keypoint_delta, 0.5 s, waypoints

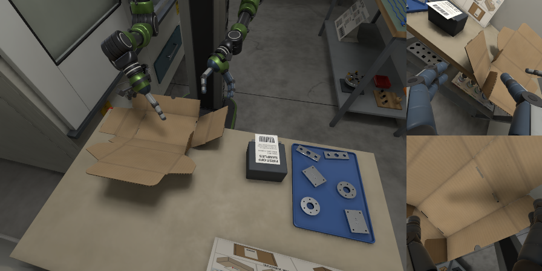R -243 582 545, 0 99 -12, -74 8 67, 126, tips 0 -101 128, 12 100 131, -12 98 132. L 32 562 604, -5 48 -88, -90 -40 -17, 98, tips 0 58 146, 12 -56 147, -12 -57 147. Base. Camera 1472, -4 82 58, 100 4 0

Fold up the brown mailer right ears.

R405494507524463465648508539t500499499i500503498m500504497 L412456445419521573426532507t500501500i500499500m500499500 B500500500
